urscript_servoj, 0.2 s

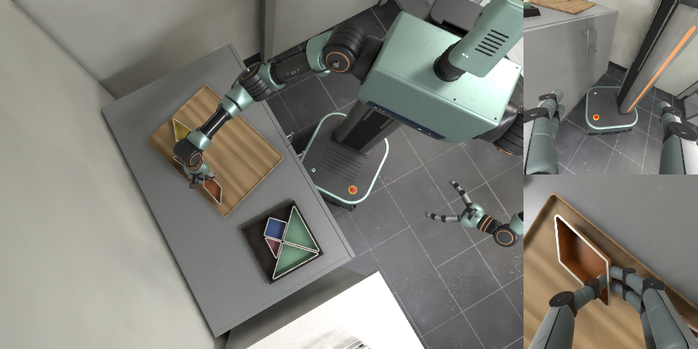R joints 16 40 68 49 -82 50, 506 -503 41, 16 15 -98, 43 -90 -7, 0, tips 0 -11 145, 12 6 147, -12 6 147. L joints -43 61 95 117 -76 -30, 165 328 49, -21 -82 -53, -98 16 14, 126, tips 0 75 145, 12 -74 147, -12 -74 147. Torso joints 779. Base. Camera 597 -210 1393, -15 -8 -99, -46 89 0
servoj([0.2784, 0.7008, 1.1852, 0.8584, -1.4291, 0.8766]) # right
rq_move(254) # right
set_thumb([0.000, -0.011, 0.145]) # right
set_index([0.012, 0.006, 0.147]) # right
set_middle([-0.012, 0.006, 0.147]) # right
servoj([-0.7575, 1.0563, 1.6528, 2.0395, -1.3181, -0.5286]) # left
rq_move(0) # left
set_thumb([0.000, 0.075, 0.145]) # left
set_index([0.012, -0.074, 0.147]) # left
set_middle([-0.012, -0.074, 0.147]) # left
set_torso([0.779])
set_base([0.000, 0.000, 0.0000])

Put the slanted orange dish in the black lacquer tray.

servoj([0.2694, 0.7396, 1.2692, 0.8893, -1.4836, 0.9400]) # right
set_thumb([0.000, 0.022, 0.124]) # right
set_index([0.012, -0.017, 0.133]) # right
set_middle([-0.012, -0.015, 0.134]) # right
servoj([-0.7585, 1.0569, 1.6526, 2.0404, -1.3174, -0.5300]) # left
set_base([0.000, 0.000, 0.0001])
